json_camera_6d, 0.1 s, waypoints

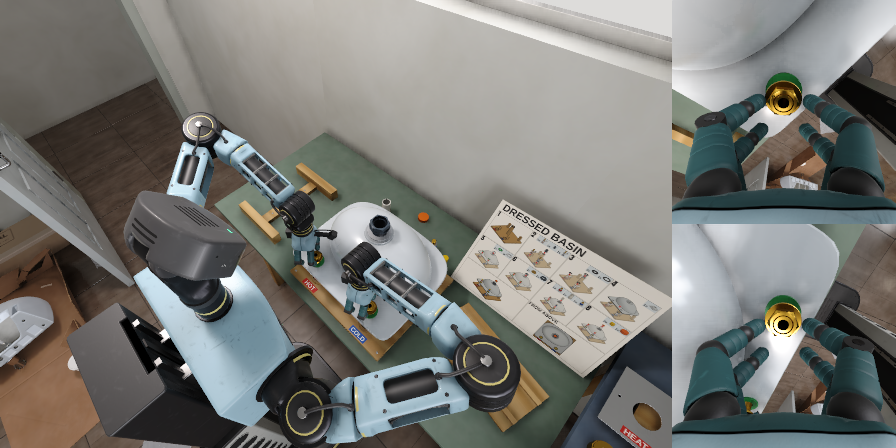R 71 210 897, 7 58 81, -43 75 -50, 37, tips 18 -27 131, 19 27 131, -19 26 131, -19 -26 131. L -79 90 999, 7 58 81, -13 81 -57, 38, tips 19 27 131, 19 -27 131, -19 -26 131, -19 26 131. Base. Camera 1013, -7 -58 -81
{"right": {"position": [0.071, 0.210, 0.897], "rotation": [0.899, 0.312, -0.307, -0.431, 0.751, -0.501], "gripper": 0.037, "thumb": [0.018, -0.027, 0.131], "index": [0.019, 0.027, 0.131], "middle": [-0.019, 0.026, 0.131], "ring": [-0.019, -0.026, 0.131]}, "left": {"position": [-0.079, 0.090, 0.999], "rotation": [0.988, 0.066, -0.137, -0.133, 0.811, -0.569], "gripper": 0.038, "thumb": [0.019, 0.027, 0.131], "index": [0.019, -0.027, 0.131], "middle": [-0.019, -0.026, 0.131], "ring": [-0.019, 0.026, 0.131]}, "base": [0.000, 0.000, 0.000]}

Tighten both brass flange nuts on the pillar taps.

{"right": {"position": [0.072, 0.222, 0.889], "rotation": [0.909, -0.374, 0.185, 0.411, 0.723, -0.556], "gripper": 0.037, "thumb": [0.018, -0.026, 0.131], "index": [0.019, 0.026, 0.131], "middle": [-0.019, 0.026, 0.131], "ring": [-0.019, -0.027, 0.131]}, "left": {"position": [-0.074, 0.102, 0.990], "rotation": [0.736, -0.579, 0.351, 0.673, 0.572, -0.469], "gripper": 0.037, "thumb": [0.018, 0.028, 0.131], "index": [0.019, -0.027, 0.132], "middle": [-0.019, -0.025, 0.130], "ring": [-0.019, 0.026, 0.131]}, "base": [0.000, 0.000, 0.000]}
